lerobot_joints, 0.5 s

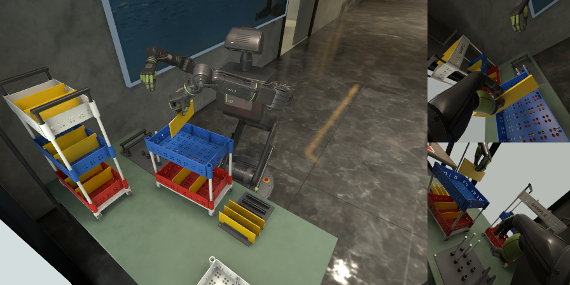R joints 103 125 -69 118 128 -68 -28, 274 -449 403, 35 17 -92, 83 40 39, 25, tips 15 27 124, 24 67 125, 6 67 125, -10 41 66, -21 40 59. L joints 114 10 -83 64 126 -73 -26, 478 -90 469, 0 -6 -100, -8 99 -6, 0, tips 16 -40 124, 24 -54 125, 7 -54 125, -10 -43 56, -22 -42 51. Torso joints 287. Base. Camera 1128 451 1002, -66 -39 -64, -50 87 -2
{"right_j1.pos": 102.7, "right_j2.pos": 124.6, "right_j3.pos": -69.1, "right_j4.pos": 118.1, "right_j5.pos": 127.6, "right_j6.pos": -67.7, "right_j7.pos": -28.3, "right_grip.pos": 26, "right_thumb_x.pos": 15.1, "right_thumb_y.pos": 27.0, "right_thumb_z.pos": 124.2, "right_index_x.pos": 24.3, "right_index_y.pos": 66.8, "right_index_z.pos": 124.9, "right_middle_x.pos": 6.2, "right_middle_y.pos": 67.0, "right_middle_z.pos": 125.1, "right_ring_x.pos": -10.1, "right_ring_y.pos": 40.6, "right_ring_z.pos": 65.8, "right_little_x.pos": -21.1, "right_little_y.pos": 39.5, "right_little_z.pos": 59.2, "left_j1.pos": 114.4, "left_j2.pos": 9.9, "left_j3.pos": -82.9, "left_j4.pos": 64.1, "left_j5.pos": 125.6, "left_j6.pos": -73.4, "left_j7.pos": -25.6, "left_grip.pos": 0, "left_thumb_x.pos": 15.5, "left_thumb_y.pos": -39.6, "left_thumb_z.pos": 123.9, "left_index_x.pos": 23.9, "left_index_y.pos": -53.9, "left_index_z.pos": 125.0, "left_middle_x.pos": 6.9, "left_middle_y.pos": -53.7, "left_middle_z.pos": 125.0, "left_ring_x.pos": -10.2, "left_ring_y.pos": -43.0, "left_ring_z.pos": 55.9, "left_little_x.pos": -22.0, "left_little_y.pos": -41.9, "left_little_z.pos": 51.0, "t1.pos": 286.6, "forward.pos": 0.0, "left.pos": 0.0, "turn_left.pos": 0.0}

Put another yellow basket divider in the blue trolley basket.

{"right_j1.pos": 102.7, "right_j2.pos": 124.5, "right_j3.pos": -69.0, "right_j4.pos": 118.1, "right_j5.pos": 127.7, "right_j6.pos": -67.7, "right_j7.pos": -28.3, "right_grip.pos": 26, "right_thumb_x.pos": 15.3, "right_thumb_y.pos": 27.1, "right_thumb_z.pos": 124.2, "right_index_x.pos": 24.4, "right_index_y.pos": 67.5, "right_index_z.pos": 125.1, "right_middle_x.pos": 6.2, "right_middle_y.pos": 67.7, "right_middle_z.pos": 125.0, "right_ring_x.pos": -10.1, "right_ring_y.pos": 40.6, "right_ring_z.pos": 65.1, "right_little_x.pos": -21.0, "right_little_y.pos": 39.7, "right_little_z.pos": 58.8, "left_j1.pos": 109.7, "left_j2.pos": 6.1, "left_j3.pos": -84.5, "left_j4.pos": 61.2, "left_j5.pos": 125.8, "left_j6.pos": -70.9, "left_j7.pos": -33.0, "left_grip.pos": 0, "left_thumb_x.pos": 17.1, "left_thumb_y.pos": -52.6, "left_thumb_z.pos": 119.7, "left_index_x.pos": 22.4, "left_index_y.pos": -48.2, "left_index_z.pos": 122.5, "left_middle_x.pos": 5.9, "left_middle_y.pos": -46.1, "left_middle_z.pos": 121.1, "left_ring_x.pos": -10.3, "left_ring_y.pos": -43.3, "left_ring_z.pos": 55.7, "left_little_x.pos": -21.6, "left_little_y.pos": -41.9, "left_little_z.pos": 50.9, "t1.pos": 286.3, "forward.pos": 0.0, "left.pos": 0.2, "turn_left.pos": 0.0}
